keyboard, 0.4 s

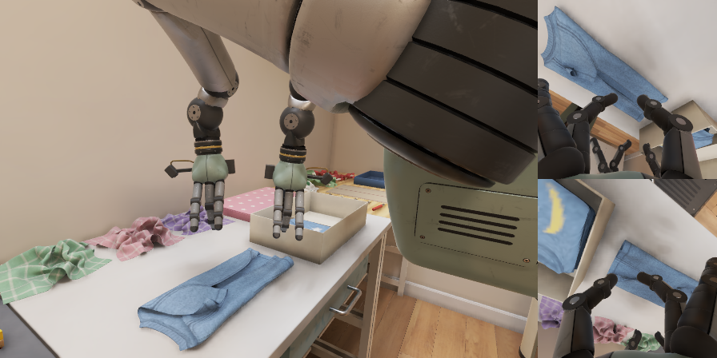R 47 234 673, -6 100 3, 2 3 -100, 28, tips 0 -24 145, 23 103 129, 0 22 147, -23 103 129. L -108 225 636, 13 99 -10, -1 10 99, 27, tips 0 23 145, 23 -102 129, 0 -22 146, -23 -102 129. Base. Camera 352, 1 19 98, 100 -5 0

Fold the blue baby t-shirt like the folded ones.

R> f10 s5 k1 e15 j2 x1 L> d33 f10 w38 i1 e14 l3
